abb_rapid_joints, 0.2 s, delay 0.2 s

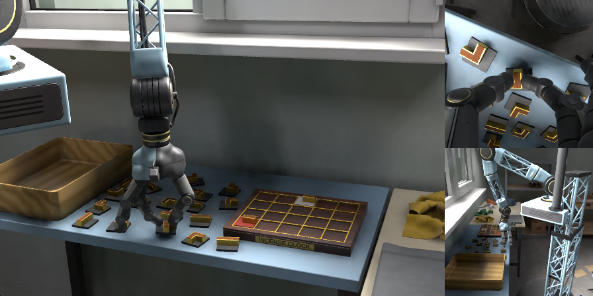R joints -35 60 -16 137 -37 -21 -85, 417 115 48, 3 -1 -100, -84 55 -3, 9, tips 0 -20 174, 30 95 176, 0 13 175, -30 96 176. Torso joints 692. Camera -61 -992 624, 47 82 -33, 86 -51 -3
MoveAbsJ [-34.9,59.7,-15.6,137.1,-36.9,-20.7,-84.6], vmax, fine, tool0;
g_MoveTo 9.3;
Set_thumb [0.0,-19.6,174.3];
Set_index [30.3,95.5,175.6];
Set_middle [0.0,13.0,175.3];
Set_ring [-30.3,95.5,175.6];
Set_torso [691.5];

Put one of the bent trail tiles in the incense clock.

MoveAbsJ [-24.2,52.2,-9.2,133.5,-38.9,-11.6,-73.5], vmax, fine, tool0;
g_MoveTo 11.2;
Set_thumb [0.0,-19.7,175.9];
Set_index [30.3,117.4,162.3];
Set_middle [0.0,14.5,178.1];
Set_ring [-30.3,117.4,162.3];
